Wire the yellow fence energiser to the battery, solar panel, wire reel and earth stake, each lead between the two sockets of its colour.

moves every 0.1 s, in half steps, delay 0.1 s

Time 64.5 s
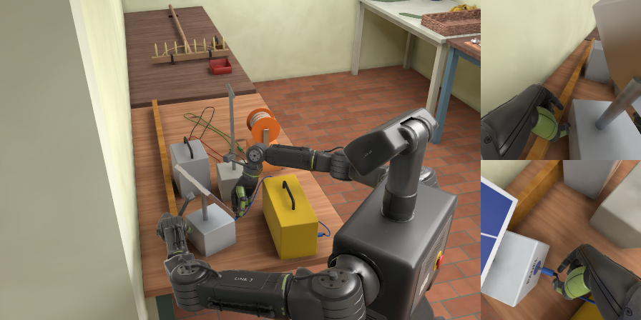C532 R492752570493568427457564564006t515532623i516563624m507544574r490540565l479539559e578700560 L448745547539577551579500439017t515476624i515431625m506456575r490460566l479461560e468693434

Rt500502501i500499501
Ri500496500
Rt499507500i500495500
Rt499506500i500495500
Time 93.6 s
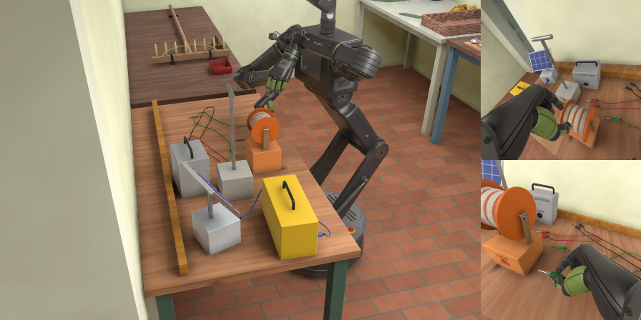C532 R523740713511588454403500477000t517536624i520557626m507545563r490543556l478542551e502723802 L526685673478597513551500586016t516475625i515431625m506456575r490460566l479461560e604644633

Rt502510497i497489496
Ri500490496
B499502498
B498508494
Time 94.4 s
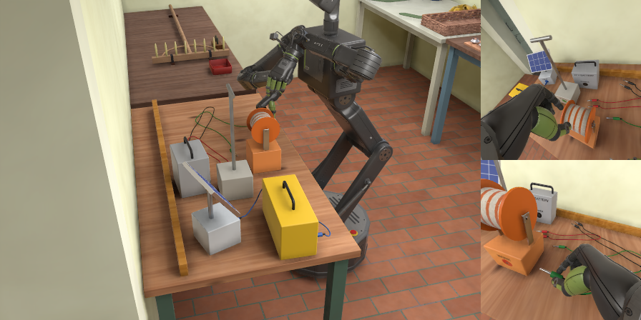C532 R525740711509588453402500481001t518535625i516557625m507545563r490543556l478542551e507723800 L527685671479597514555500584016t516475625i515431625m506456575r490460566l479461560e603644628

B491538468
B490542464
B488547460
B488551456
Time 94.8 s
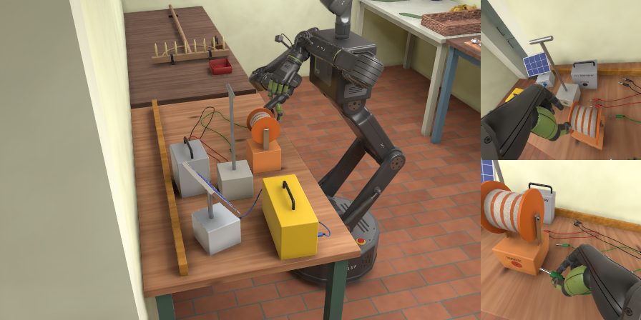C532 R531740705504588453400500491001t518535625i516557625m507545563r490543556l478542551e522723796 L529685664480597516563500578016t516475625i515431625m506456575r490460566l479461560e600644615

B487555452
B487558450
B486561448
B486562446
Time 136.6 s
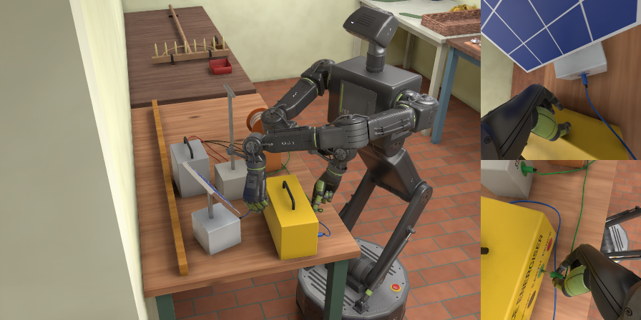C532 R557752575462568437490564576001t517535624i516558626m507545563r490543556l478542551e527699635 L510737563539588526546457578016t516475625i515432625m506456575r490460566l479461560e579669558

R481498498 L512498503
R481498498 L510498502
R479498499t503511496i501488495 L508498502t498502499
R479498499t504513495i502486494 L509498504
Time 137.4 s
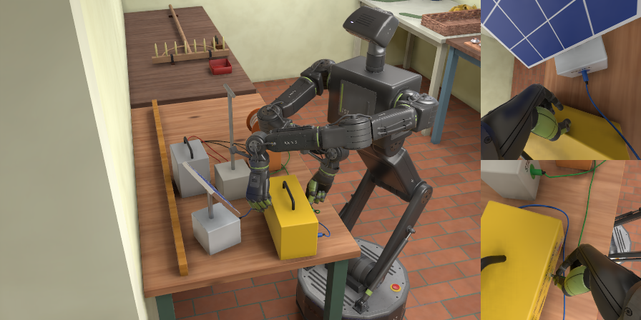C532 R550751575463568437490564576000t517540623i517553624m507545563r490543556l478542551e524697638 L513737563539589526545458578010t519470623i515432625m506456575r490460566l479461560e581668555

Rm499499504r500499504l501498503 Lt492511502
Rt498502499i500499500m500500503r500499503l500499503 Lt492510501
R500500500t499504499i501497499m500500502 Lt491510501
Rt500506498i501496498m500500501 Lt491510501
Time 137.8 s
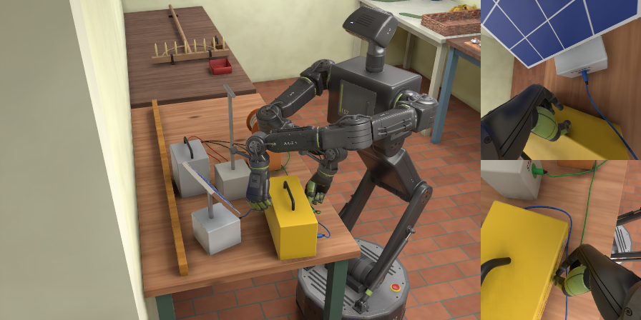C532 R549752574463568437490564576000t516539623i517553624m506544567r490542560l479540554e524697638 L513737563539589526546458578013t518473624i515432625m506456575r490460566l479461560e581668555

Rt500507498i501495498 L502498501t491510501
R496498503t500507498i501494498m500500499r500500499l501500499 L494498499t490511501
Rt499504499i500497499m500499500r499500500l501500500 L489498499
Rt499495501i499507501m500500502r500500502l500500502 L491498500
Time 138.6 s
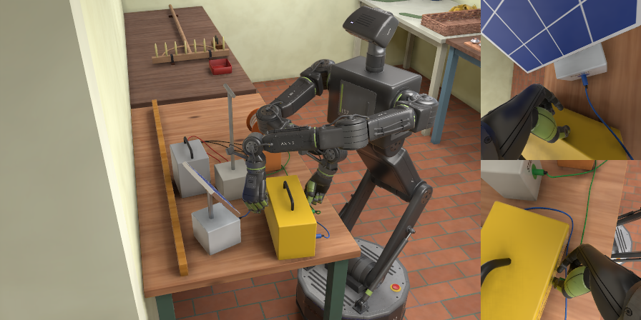C532 R548752574462568437490564576008t515530624i516564625m506544572r490541562l478540557e523697638 L510737562539589525546458578021t511480625i515432625m506456575r490460566l479461560e579670558

R516476518498502504500t500498500i500501500r500500502 L504498502t500501500
R529478518499506506500t500501500r500500502l501500501 Lt501499500
R533482515499506506500 Lt502498500
R530488512499504506500r500499501 Lt502498500
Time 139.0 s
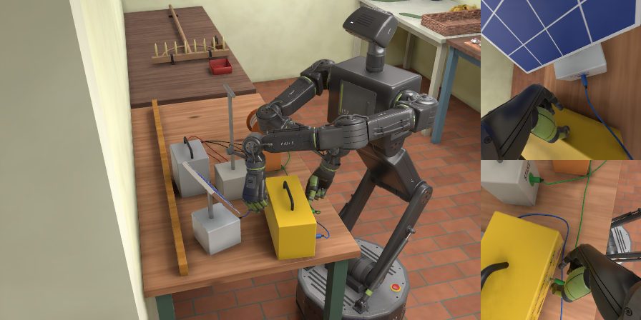C532 R551748578460567438490564576018t515524625i515570625m506543574r490541565l478540558e524696637 L510737563539589525546458578021t511480625i515432625m506456575r490460566l479461560e579670558

R519494507500504504500i500499500r500499501l500499501 Lt503497499
Lt503497499
R501498503
Lt501499500
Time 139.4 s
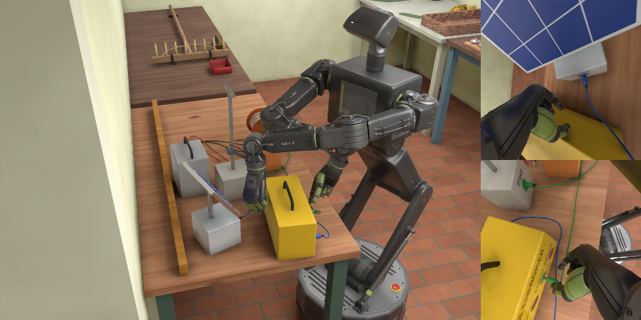C532 R555746579456566439491564576017t515524625i515569625m506543574r490540566l479539559e526696635 L510737562539589525546458578017t514477624i515432625m506456575r490460566l479461560e579670558

hold
hold
hold
L503498499
hold
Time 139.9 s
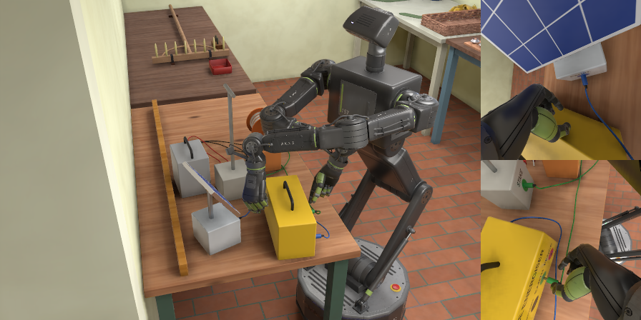C532 R555746579456566439491564576017t515524625i515569625m506543574r490540566l478539560e526696635 L510737563539589525546458578016t515476624i515432625m506456575r490460566l479461560e579670558

hold
hold
R508504493501498498500t500502500
R516512485500496496500t500508498i500493498m500500499r500500499l501500499
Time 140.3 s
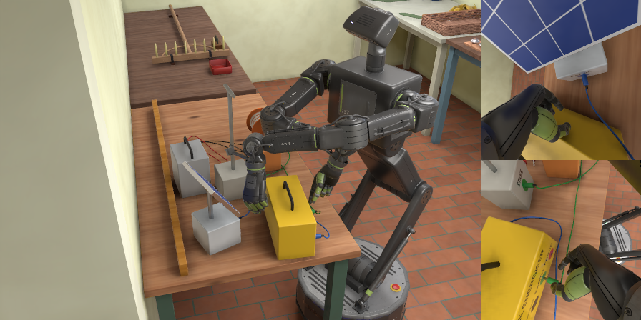C532 R555746579456566439491564576017t515524625i515569625m506543574r490540566l478539560e526696635 L510737562539589525546458578016t515476624i515432625m506456575r490460566l479461560e579670558

R520518481500498496500t500503500i500497500m500500501r499500500l501500500
R517520479500498496500t501510498i501490498m500500499r500500499l500500499
R510518483t500498501i500501501m500500501r500500501l500500501
R506516487t501509498i501492498m500500499r500500499l500500499
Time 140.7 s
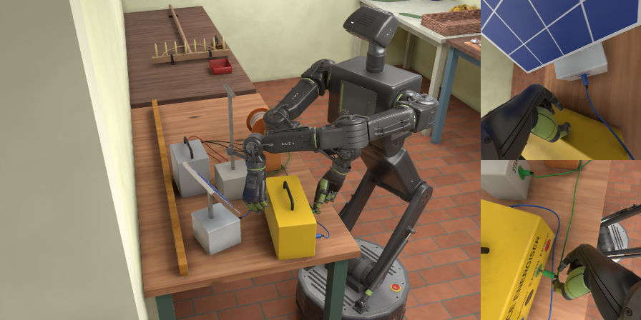C532 R559751574460568438491564576006t516532623i516562624m506543574r490540566l479539559e529698632 L510737562539589525546458578016t515476624i515432625m506456575r490460566l479461560e579670558

Rt499496501i499504501m500500501r500500501l500500501
R502502501
Rt499494501
Rt500503501i500498501
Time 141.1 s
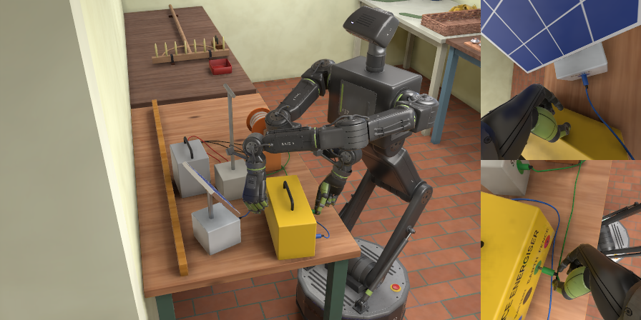C532 R559753573460568438491564576009t515530624i515564625m507543574r490540566l478539560e531699632 L510737562539589525546458578016t515476624i515432625m506456575r490460566l479461560e579670558

Rt500505500
Rt500506500i500496500
Rt500507500i500494500
hold
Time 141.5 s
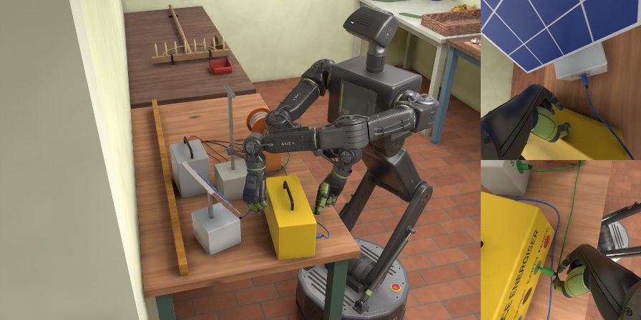C532 R560753573460568438491564576005t515532625i516561626m507543574r490540567l478539560e531699632 L510737562539589525546458578016t515476624i515432625m506456575r490460566l479461560e579670558

Rt500507499i500495500
Rt500508499i500498500
R499498502
Rt501504499i501496499
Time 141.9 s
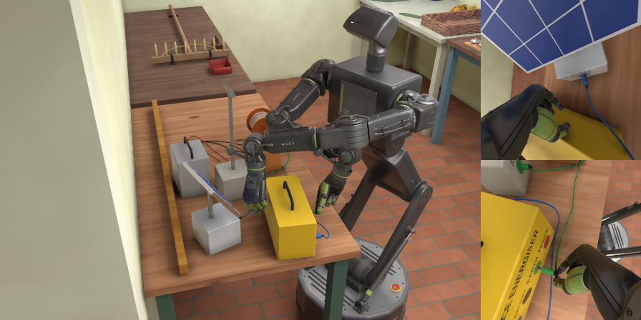C532 R560753573460568438491564576000t514536625i516558626m507543574r490540567l478539560e531699632 L510737562539589525546458578016t515476624i515432625m506456575r490460566l479461560e579670558

Rt503520492i504479492m500500498r500500498l501500498
Rt505535483i507464482m500500497r500500497l501500497
Rt507541477i508459475m500500497
Rt507541475i507458472m500500497r500500497l501500497
Rm500500497r500500497
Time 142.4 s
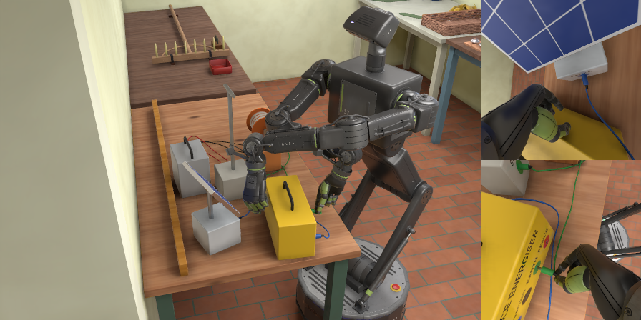C532 R560753573460568438491564576000t512543623i517554626m507544572r490540564l479539558e531699632 L510737562539589525546458578016t515476624i515432625m506456575r490460566l479461560e579670558

Rt510535478m500500497l501501497
Rm500500497r500500497
Rm500500497l500500498
Ri509460473m500500497r500501497l500500498 L504498502
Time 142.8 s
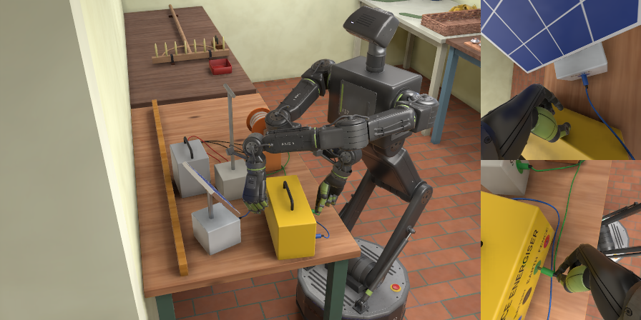C532 R559753573460568438491564576000t510546622i517552625m507544568r490540561l479540554e531699632 L510737562539589525546458578016t515476624i515432625m506456575r490460566l479461560e579670558

R498498504t510535478m500500497 L507498503
R495498502m500500497r500501498l500501498 L512496503
R490498502i509459472m500501498 L514496504
R485496499i509461473m500501498r499501498l500501499 L512498503
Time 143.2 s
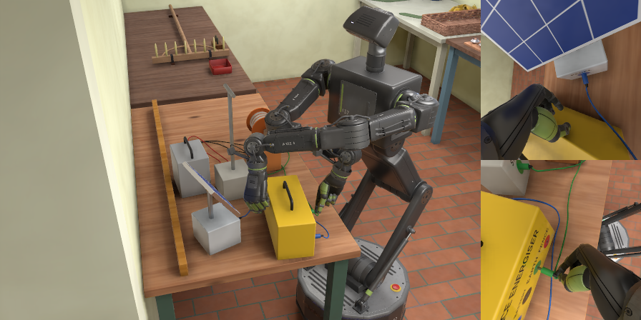C532 R559753573460568438491564576000t508550620i517551625m507544565r490541558l479540552e530699632 L511737562539589525546458578016t515475624i515432625m506456575r490460566l479461560e580669556

R482492496t511524485i506473480l500501499 L510500502
R478494496i505480485r500501499 L512500503t497505501
R481498498r500502499l500501500 L512500503t496506501
R483498499t511522486i504483486 L514502504t494508501
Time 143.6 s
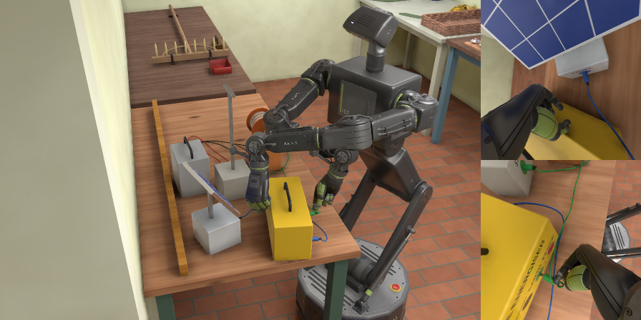C532 R556753573460568438491564576000t509558616i520533616m506547563r490541556l478541551e529698633 L512737562539589525546458578011t519470623i515432625m506456575r490460566l479461560e581669555

R483498499 L514502504t493509502
R482498500t510521487 L514502502t492510502
R488498501 Lt491511502
Lt490511501
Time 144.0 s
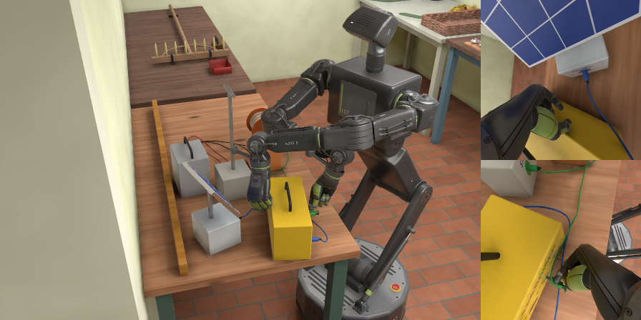C532 R552753572460568438491564576000t510559615i520533616m506547563r490543556l478542551e527698635 L514737563539589526546457578013t519472624i515432625m506456575r490460566l479461560e582668553

hold
Rt509519488i504484487 Lt490509500
Rt509519488m500498499
Rt509518489i504485488m500498500 L504498502t490508500
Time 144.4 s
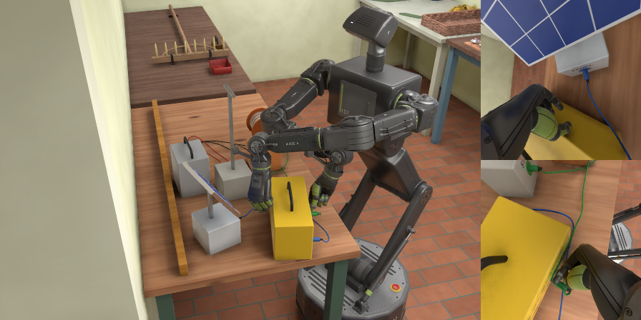C532 R552753572460568438491564576000t510560615i520532616m506547564r490543556l478542551e527698634 L514737563539589526546458578016t517475625i515432625m506456575r490460566l479461560e582668553

R499498502t506507497i501495497m500497502r500498502l501499502 L497498501
Rt502484506i497519507m500496506r500499503l501497504 L494498499
Rt505470509i496530509m500498506r500499506l501498507 L494498499
Rt505470508i495538508m500498509r500499505 L496498500
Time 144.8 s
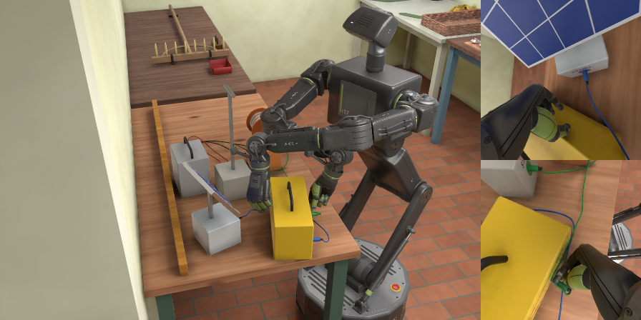C532 R552753572460568438491564576000t510558616i520535617m506546566r490542558l479540553e527698635 L513737563539589526546458578019t513478625i515432625m506456575r490460566l479461560e581669555

Rt506474506i495540507m500500505l500500504 L497500501t495503499
R503494504t507479504i495537504m500499503r500500502 L499500502t497502499
R506482510499502502500t504482503i499507501r500500502l500500501 Lt499501499
R511474514498504504500t502485502i500493500r500500502 Lt501500500
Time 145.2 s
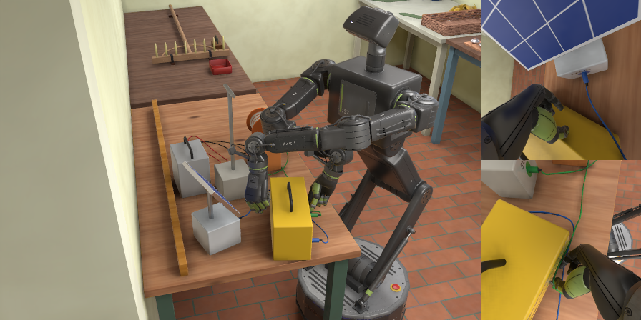C532 R552752573460568438491564576012t514534623i515577625m506544574r490541563l479539559e527697635 L511737563539589525546458578020t509480624i515432625m506456575r490460566l479461560e580669556

R520474518499506506500t503491501i501489500r500500502 Lt502498500
R524480516498506508500r500500502 Lt504497500
R515488510i500497500r500499501 Lt505496500
R505494504499502502500t503498500
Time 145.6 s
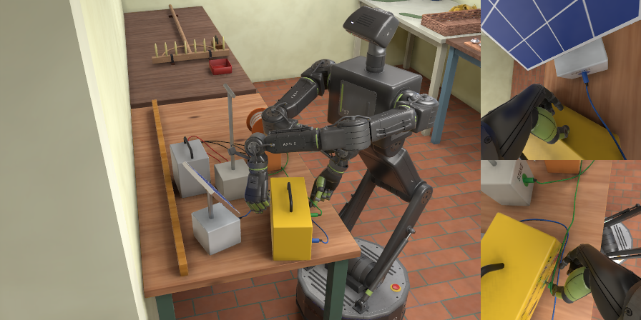C532 R556748576455565439491564576021t514520625i515571625m506543574r490541565l478539559e528696633 L512738562539589525546457578019t511479624i515432625m506456575r490460566l479461560e580669556

Rt503499500
Rt503500500
Rt503501501
Rt503501501
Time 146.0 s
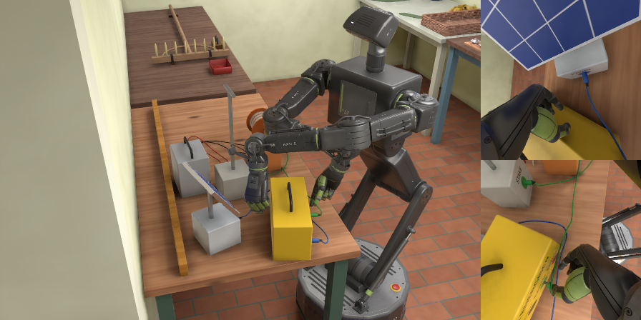C532 R556747576454565440491564576021t514521624i515570625m506543574r490540566l479539559e529696632 L511737562539589525546457578017t514476624i515432625m506456575r490460566l479461560e580669556

R510498502t503501501
R522498504t503501500
R520498505t503501500
R509496504
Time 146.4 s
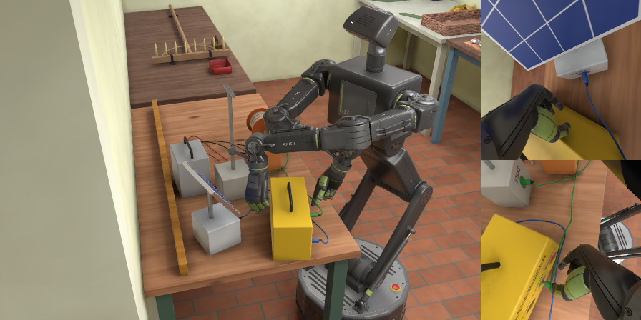C532 R558747577454565440491564576018t516523625i515570625m506543574r490540566l479539559e530697632 L511737562539589525546457578017t514476624i515432625m506456575r490460566l479461560e580669556

Rt501500500
hold
Rt500500499
R502498501t499502499i500498500
R504502491501504498500t499504499i501497499
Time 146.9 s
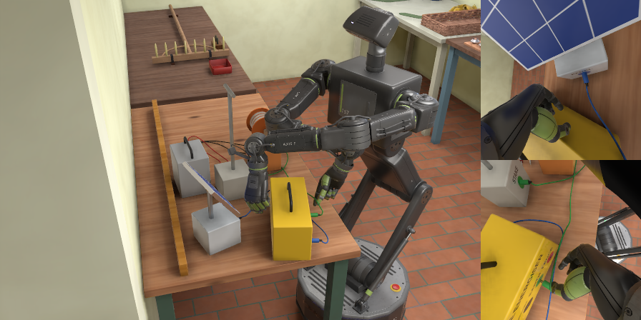C532 R559747577454565440491564576016t517525625i515570625m506543574r490540566l479539559e530697631 L511737562539589525546457578017t514476624i515432625m506456575r490460566l479461560e580669556

R507504477500510496500t499500500i500499500
R509508467499514493500t500504499i501494499
R508514464499514493500t501516495i502482495m500500498r500501498l500500498
R507518470500508496500t499498501i499501501m500500499r500500499l501500500
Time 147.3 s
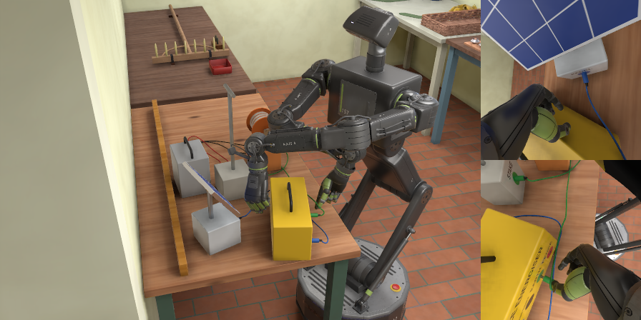C532 R560749572452567443498564576012t516528624i516568625m506543574r490540566l479539559e534698629 L511737562539589525546458578017t514476624i515432625m506456575r490460566l479461560e580669556

R503518479t499502500i500497500m500501500
R501512489t497490503i498509502m500500502r500500502l500500501
Rt498492502l500500501
Rt498491502i499504501m500500501
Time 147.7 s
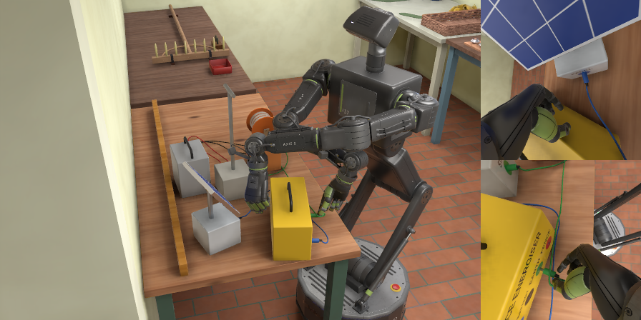C532 R561752567451568445502564577005t516533623i516562625m506544573r490540565l479539559e537699626 L512737562539589525546457578017t514476624i515432625m506456575r490460566l479461560e580669556

Rt499498502i500500501
Rt499505500i500497500
Rt499507500i500495500
Rt499508499i500494500
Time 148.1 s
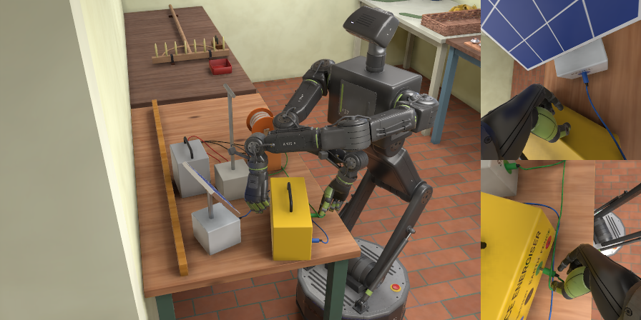C532 R561753567451568444502564576008t515531625i515564625m506544574r490540566l479539560e537699626 L512737562539589525546457578017t514476624i515432625m506456575r490460566l479461560e580669556

Rt500506500
Rt500505500i501495500
Rt500505500i501494500
Rt500506500i501494500
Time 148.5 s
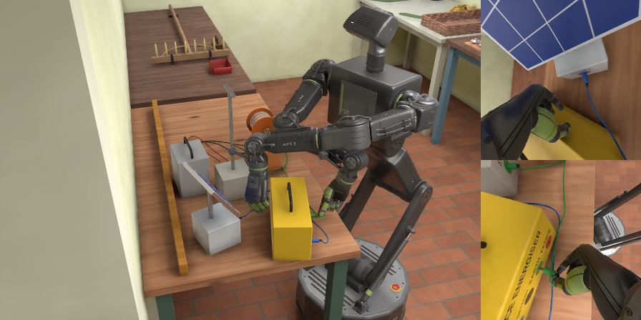C532 R561752567451568444502564576000t515536625i516559626m506544574r490540566l479539560e537699626 L512737562539589525546457578017t514476624i515432625m506456575r490460566l479461560e580669556

Rt500507499i500499499
Rt500509499i500500499
Ri500495498
Rt502522491i504476491m500500498r500500498l500500499
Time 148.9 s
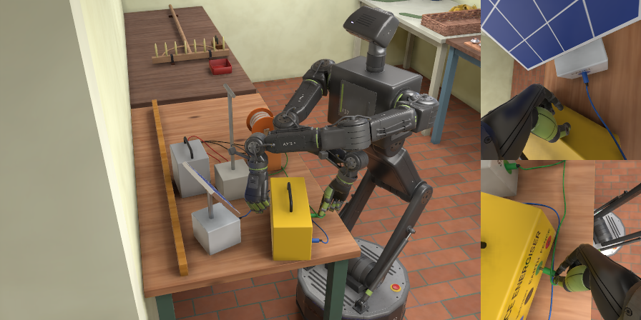C532 R561752567451567444502564576000t515539626i516558626m506544574r490540566l479539560e537699626 L512737562539589525546458578017t514476624i515432625m506456575r490460566l479461560e580669556

Rt505536480i508462480m500500497r500500497l500500497
Rt507543471i510455471m500500497
R499500502t507543472m500500497r500500497
R497500501m500500497r500500497l501501498 L506498501
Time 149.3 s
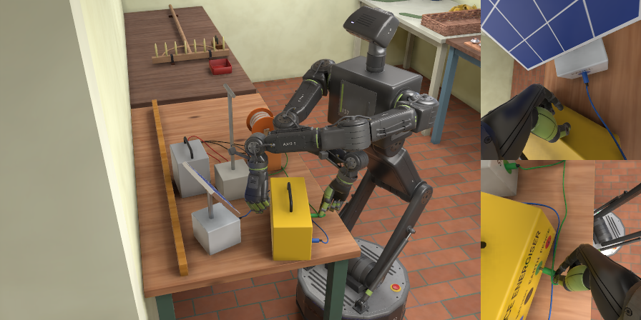C532 R561752567452568444502564577000t515541625i516556626m506544572r490540564l479539557e538699626 L512737562539589525546457578017t514476624i515432625m506456575r490460566l479461560e580670556

R495500502t506542474m500500497l501501498 L513498502
R486500502m500500497r500500497l501501498 L513496502
R479500503m500500497l500500498 L513496502
R472500502m500500497r500500497l500500498 L513498502
